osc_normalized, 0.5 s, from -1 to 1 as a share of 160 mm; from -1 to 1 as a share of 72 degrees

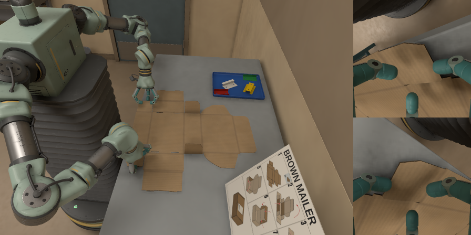R 365 -187 26, -2 31 -95, -6 95 31, 49, tips 0 -39 138, 25 14 132, -25 15 132. L 342 151 26, 2 -32 -95, -7 95 -32, 49, tips 0 39 138, 26 -15 132, -26 -15 133. Base. Camera 582 -693 802, -7 70 -72, 99 10 0

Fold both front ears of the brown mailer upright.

[-0.032, 0.324, 0.177, -0.049, -0.004, 0.006, 0.51, 0.000, 0.048, -0.037, 0.000, 0.000, 0.000, 0.000, 0.000, 0.000, 0.015, -0.325, 0.183, 0.048, 0.004, -0.002, 0.51, 0.000, -0.047, -0.041, 0.000, 0.000, 0.000, 0.000, 0.000, 0.000, 0.000, 0.000, 0.000]
